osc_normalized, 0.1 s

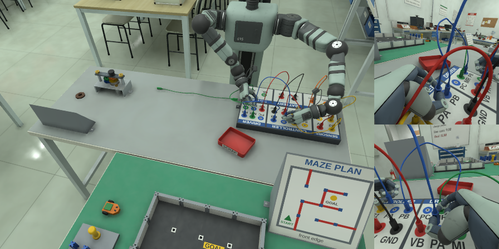R 509 112 76, 23 80 -56, 97 -25 4, 3, tips 14 28 90, 15 48 91, 5 38 53, -8 37 46. L 564 242 75, -40 -73 -56, -86 50 -5, 2, tips 14 -28 90, 15 -48 91, 6 -38 53, -8 -35 47. Base. Camera 1483 90 925, -65 -23 -73, -28 96 -5

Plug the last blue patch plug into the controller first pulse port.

[0.000, 0.000, 0.000, 0.000, 0.000, 0.000, 0.99, 0.000, 0.000, 0.000, 0.000, 0.000, 0.000, 0.000, 0.000, 0.000, 0.000, 0.000, 0.000, 0.000, 0.000, 0.000, 0.000, 0.000, 0.000, 1.00, 0.000, 0.000, 0.000, 0.000, 0.000, 0.000, 0.000, 0.000, 0.000, 0.000, 0.000, 0.000, 0.000, 0.000, 0.000]
